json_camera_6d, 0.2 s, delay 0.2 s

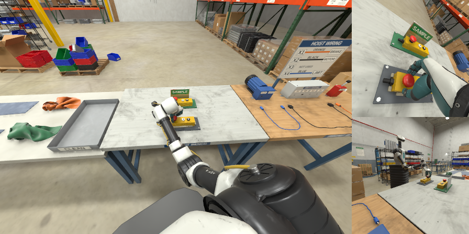R -12 5 800, 0 70 71, 27 -68 68, 47, tips 15 16 124, 24 78 125, 6 78 126, -9 41 66, -21 39 59. Base. Head -30 45. Camera 648, 0 -70 -71
{"arm": {"position": [-0.012, 0.005, 0.800], "rotation": [-0.962, -0.194, 0.193, 0.273, -0.683, 0.677], "gripper": 0.047, "thumb": [0.015, 0.016, 0.124], "index": [0.024, 0.078, 0.125], "middle": [0.006, 0.078, 0.126], "ring": [-0.009, 0.041, 0.066], "little": [-0.021, 0.039, 0.059]}, "base": [0.000, 0.000, 0.000], "head": [-0.524, 0.786]}

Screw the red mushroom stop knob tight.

{"arm": {"position": [-0.012, 0.005, 0.801], "rotation": [-0.961, -0.195, 0.194, 0.275, -0.682, 0.677], "gripper": 0.021, "thumb": [0.015, 0.023, 0.124], "index": [0.024, 0.071, 0.125], "middle": [0.006, 0.070, 0.124], "ring": [-0.009, 0.041, 0.065], "little": [-0.021, 0.039, 0.059]}, "base": [0.000, 0.000, 0.000], "head": [-0.521, 0.786]}
